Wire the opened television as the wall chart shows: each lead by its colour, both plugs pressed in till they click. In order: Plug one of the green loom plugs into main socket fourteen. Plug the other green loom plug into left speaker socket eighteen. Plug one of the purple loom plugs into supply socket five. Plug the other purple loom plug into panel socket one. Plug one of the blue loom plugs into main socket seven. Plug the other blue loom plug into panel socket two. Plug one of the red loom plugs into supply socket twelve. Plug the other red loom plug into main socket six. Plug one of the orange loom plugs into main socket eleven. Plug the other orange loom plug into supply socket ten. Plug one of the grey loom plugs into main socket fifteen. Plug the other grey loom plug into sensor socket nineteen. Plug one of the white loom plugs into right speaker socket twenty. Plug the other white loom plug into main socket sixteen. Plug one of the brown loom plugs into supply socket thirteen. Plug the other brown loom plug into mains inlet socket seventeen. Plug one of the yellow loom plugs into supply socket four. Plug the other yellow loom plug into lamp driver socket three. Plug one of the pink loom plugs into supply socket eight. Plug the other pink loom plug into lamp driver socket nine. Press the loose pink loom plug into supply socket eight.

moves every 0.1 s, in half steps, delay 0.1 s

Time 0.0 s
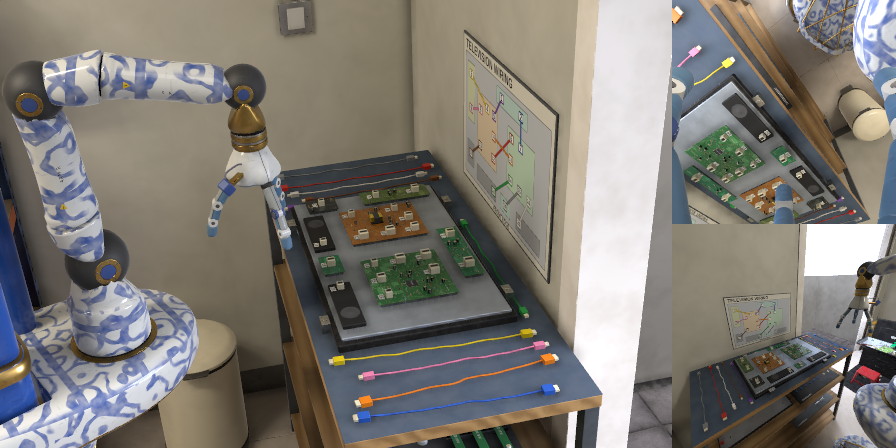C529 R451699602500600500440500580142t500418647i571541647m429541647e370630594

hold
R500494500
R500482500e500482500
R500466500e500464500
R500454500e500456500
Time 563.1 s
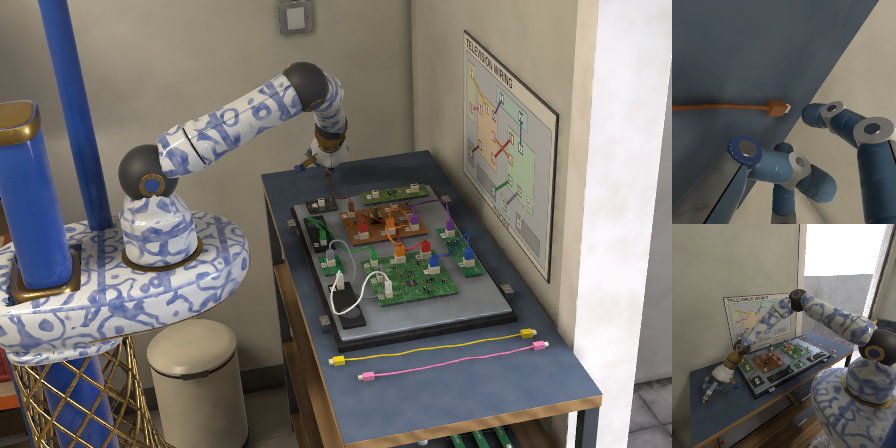C529 R475760782491573568492431572036t500528603i521513647m479512647e471666674

R500518500
R500510500
R500504500
hold
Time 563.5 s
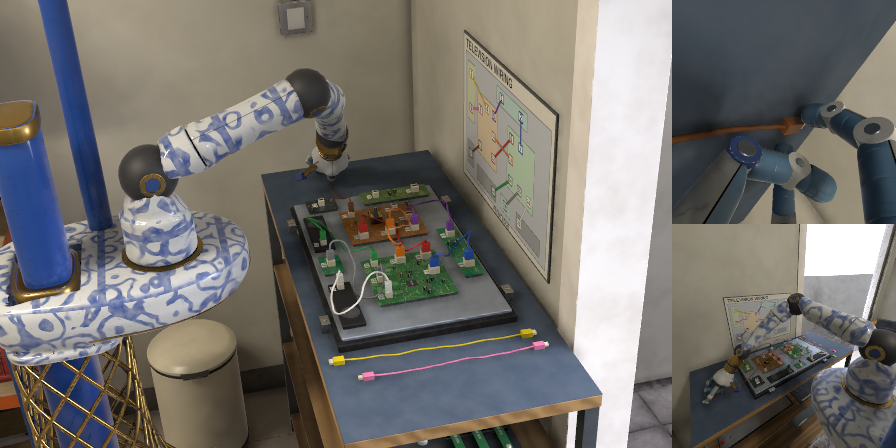C529 R475765782491573568492432573035t500528603i521513647m479512647e472669675

hold
Ri492495501m508495501
hold
Ri491495500m509495500
Ri488493497m512494497
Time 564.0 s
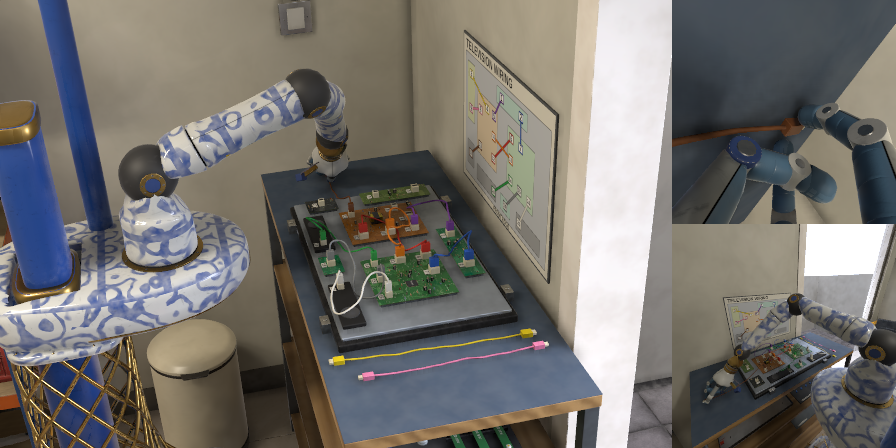C529 R475765782491573568492432573029t500528603i517510648m483509648e472669675

Rm512493496
Ri490494497m512493496
Ri486492494m513493495
Ri486493494m514493494
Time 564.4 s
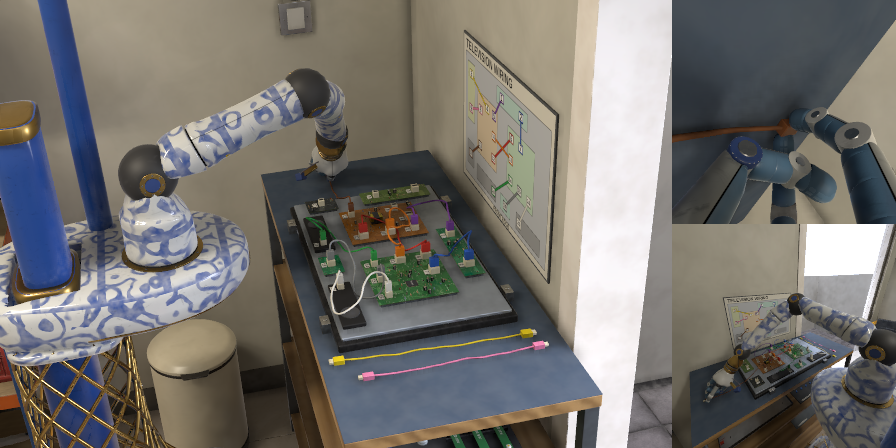C529 R475764782491573568492432572021t500528603i512506648m488506648e472669675

hold
hold
R500492497
R500476497
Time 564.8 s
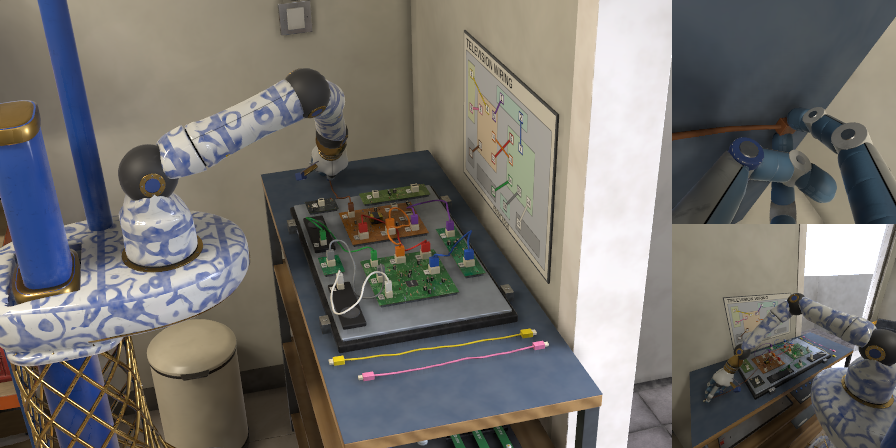C529 R475763782491573568492432573019t500528603i512503648m489503649e472668675

R500466500
R500468500
R500480500
hold
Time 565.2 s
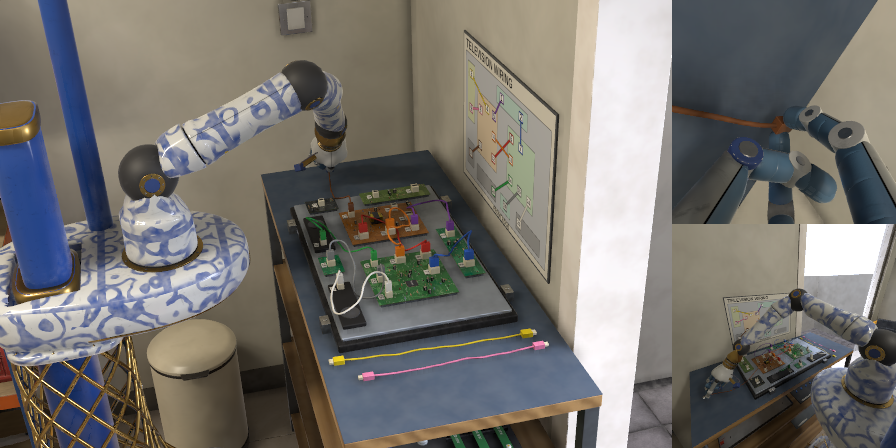C529 R475757782491573568492432573018t500528603i512501648m489502648e470664674

hold
hold
R501488496496500499500
R501472490489500498500
R501450484477498495500
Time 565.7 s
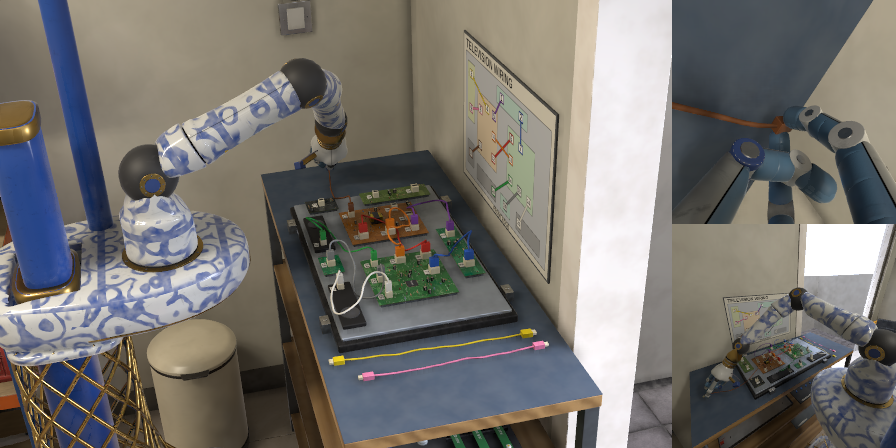C529 R475755781492575566492434574018t500528603i512501648m489502648e468660675

R502432477467498494500
R503424467456498492500
R501428460449498491500
R502442456443498488500
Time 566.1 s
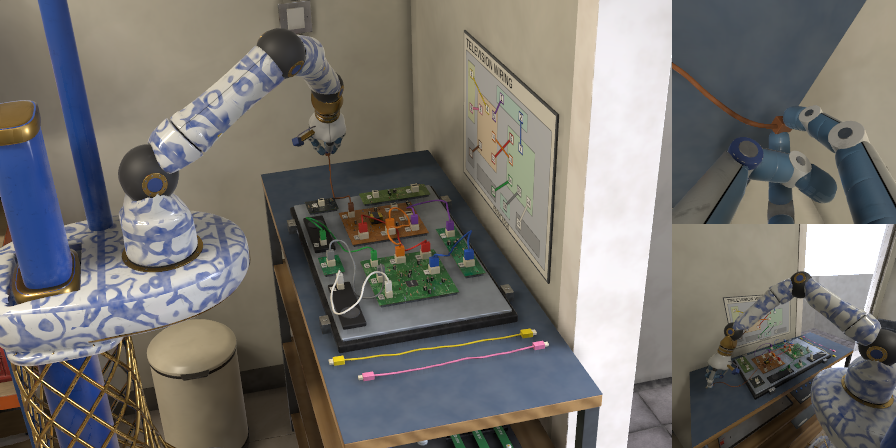C529 R475742775495590543487456589018t500528603i512501648m489502648e455644681

R504460452440500488500
R505470450439500490500
R505478447436498490500
R505484447436498490500
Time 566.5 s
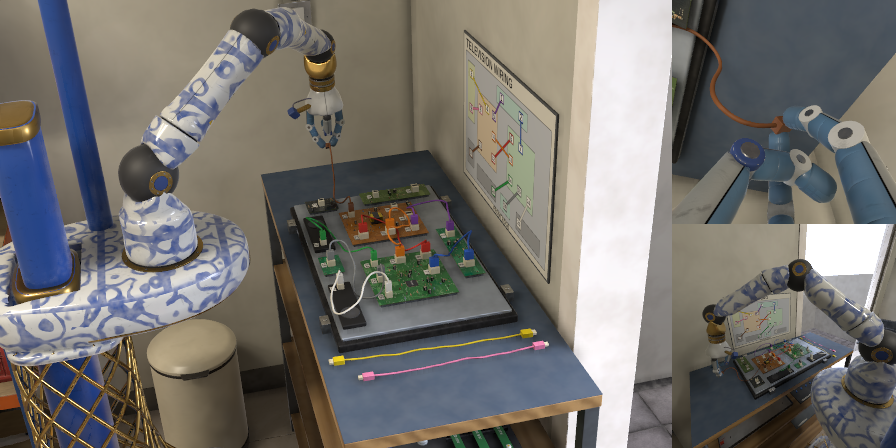C529 R476735764501600507484493599018t500528603i512501648m489502648e448642689

R505490445437498489500
R503500438436498490500
R503512435437498491500
R504526436443498491500
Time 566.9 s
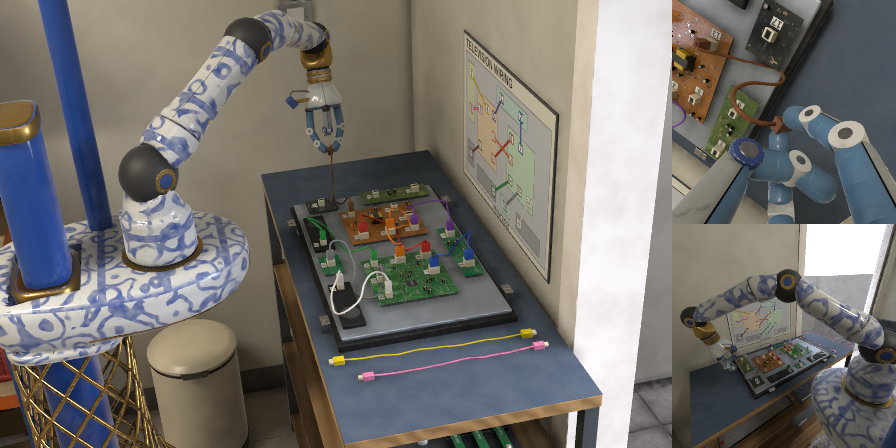C529 R478733750508592462483539591018t500528603i512501648m489502648e443651702

R504534439450498492500
R504536452462498495500
R503536464474500495500
R502528477484500496500
